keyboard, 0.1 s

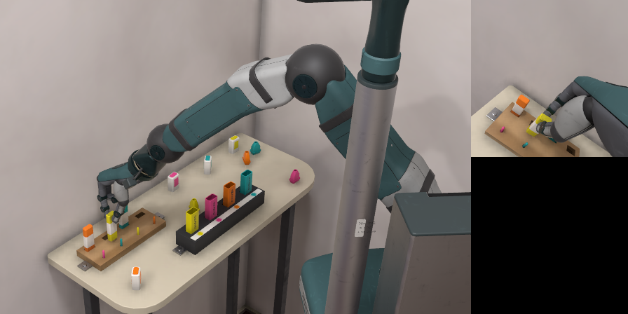R -227 997 1250, -12 98 -14, -78 0 63, 1, tips 15 34 124, 16 57 126, 7 43 68. Base. Camera 1083, 2 56 83, 100 -3 0

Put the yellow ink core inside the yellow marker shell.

> f2 s1 x1
